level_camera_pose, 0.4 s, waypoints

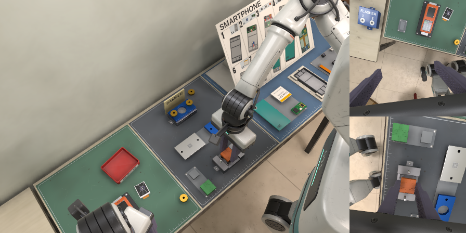R 115 896 463, 0 100 0, -63 0 78, 36. L -127 708 116, 0 100 0, 48 0 88, 128. Base. Camera 1743, -5 83 56, 100 6 0
R529724366500600500437500578036 L468677279500600500548500588128 B500500500

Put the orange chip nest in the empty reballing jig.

R529724365500600500437500578033
